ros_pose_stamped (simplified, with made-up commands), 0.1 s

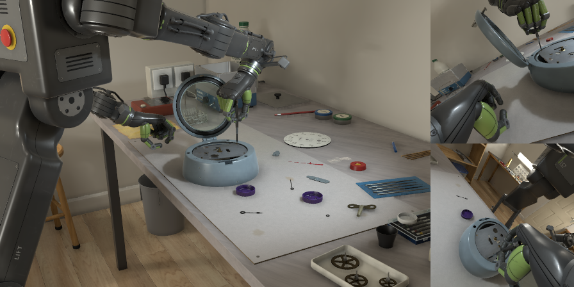R 502 -148 120, -9 3 -100, -99 11 9, 0, tips 18 36 106, 19 54 108, 7 45 62, -10 43 55, -22 42 50. L 450 79 26, 22 -29 -93, -91 29 -31, 3, tips 17 -34 107, 18 -60 107, 6 -43 74, -10 -40 66, -21 -39 59. Base. Camera -620 -997 554, 73 60 -33, 62 -78 -4
right_pose: {position: {x: 0.5019, y: -0.1475, z: 0.1201}, orientation: {x: 0.666, y: -0.744, z: -0.040, w: 0.026}}
right_gripper: {position: 0.0000}
right_thumb: {thumb_x: 0.0184, thumb_y: 0.0360, thumb_z: 0.1062}
right_index: {index_x: 0.0192, index_y: 0.0538, index_z: 0.1078}
right_middle: {middle_x: 0.0068, middle_y: 0.0451, middle_z: 0.0621}
right_ring: {ring_x: -0.0098, ring_y: 0.0430, ring_z: 0.0553}
right_little: {little_x: -0.0223, little_y: 0.0420, little_z: 0.0502}
left_pose: {position: {x: 0.4497, y: 0.0785, z: 0.0256}, orientation: {x: -0.566, y: 0.803, z: -0.187, w: 0.007}}
left_gripper: {position: 0.0026}
left_thumb: {thumb_x: 0.0174, thumb_y: -0.0339, thumb_z: 0.1066}
left_index: {index_x: 0.0183, index_y: -0.0596, index_z: 0.1074}
left_middle: {middle_x: 0.0061, middle_y: -0.0434, middle_z: 0.0742}
left_ring: {ring_x: -0.0100, ring_y: -0.0402, ring_z: 0.0662}
left_little: {little_x: -0.0214, little_y: -0.0393, little_z: 0.0594}
base: {forward: 0.0000, left: 0.0000, turn_left: 0.000}

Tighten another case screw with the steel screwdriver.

right_pose: {position: {x: 0.5016, y: -0.1475, z: 0.1193}, orientation: {x: 0.665, y: -0.746, z: -0.040, w: 0.026}}
right_thumb: {thumb_x: 0.0194, thumb_y: 0.0419, thumb_z: 0.1033}
right_index: {index_x: 0.0201, index_y: 0.0486, index_z: 0.1048}
right_middle: {middle_x: 0.0068, middle_y: 0.0452, middle_z: 0.0626}
right_ring: {ring_x: -0.0099, ring_y: 0.0432, ring_z: 0.0555}
right_little: {little_x: -0.0218, little_y: 0.0420, little_z: 0.0508}
left_pose: {position: {x: 0.4498, y: 0.0788, z: 0.0256}, orientation: {x: -0.566, y: 0.803, z: -0.187, w: 0.007}}
left_gripper: {position: 0.0029}
left_thumb: {thumb_x: 0.0173, thumb_y: -0.0337, thumb_z: 0.1067}
left_index: {index_x: 0.0182, index_y: -0.0598, index_z: 0.1075}
left_middle: {middle_x: 0.0060, middle_y: -0.0433, middle_z: 0.0734}
left_little: {little_x: -0.0211, little_y: -0.0393, little_z: 0.0595}
base: {forward: 0.0000, left: 0.0001, turn_left: 0.000}
